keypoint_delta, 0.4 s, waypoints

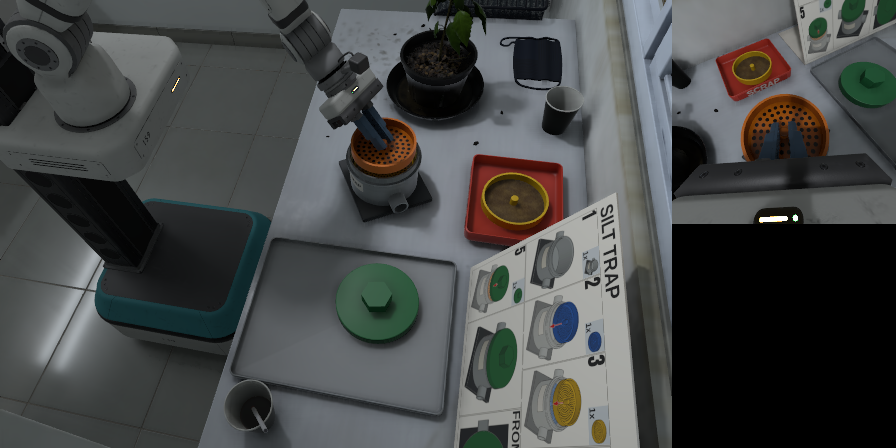R 24 693 628, 55 72 -42, -61 0 -79, 12. Base. Camera 819, -7 84 54, 100 9 0

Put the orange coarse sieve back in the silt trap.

R500523500492501489506501508 B500500500
